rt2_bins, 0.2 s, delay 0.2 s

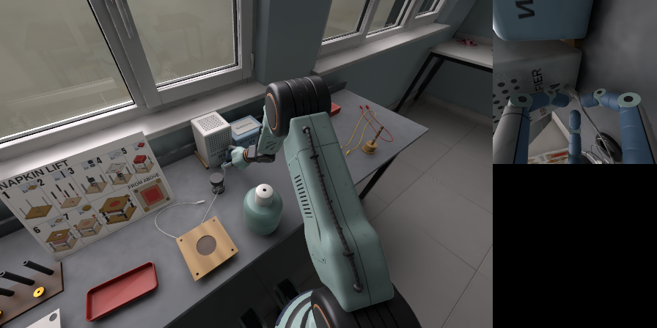R 609 -123 47, 69 28 -67, -72 35 -60, 20, tips 0 -18 132, 16 9 132, -16 9 132. Base. Camera 41 165 720, 56 -39 -74, -57 -82 0

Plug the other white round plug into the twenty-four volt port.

0 121 129 142 135 135 102 218 128 128 128 128 128 128 128 128 128 128 128 128
